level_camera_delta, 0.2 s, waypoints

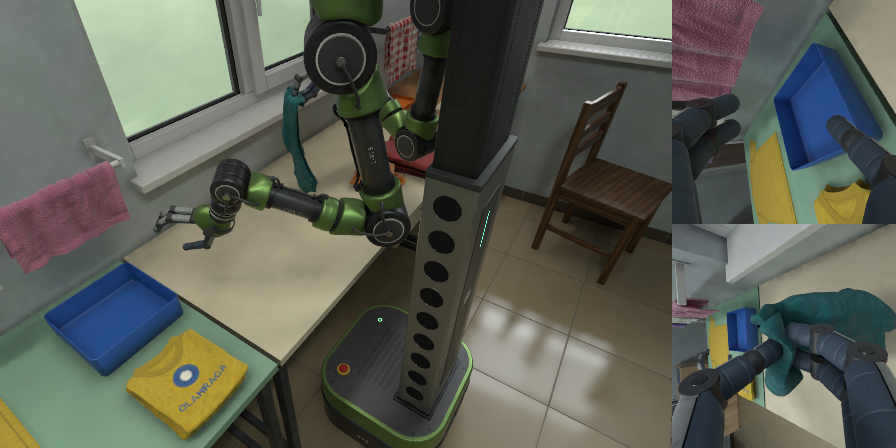R -133 457 1223, -72 63 -28, 38 70 60, 0, tips 0 -8 142, 12 9 145, -12 9 144. L -396 603 730, -89 44 8, 45 88 14, 70, tips 0 44 146, 12 -44 147, -12 -43 147. Base. Camera 979, -2 62 78, 100 3 0

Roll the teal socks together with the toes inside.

R489521474503494494499t500518490i500484493m500485494 L500500500500500500499t500500500i500500500m500500500 B500500500
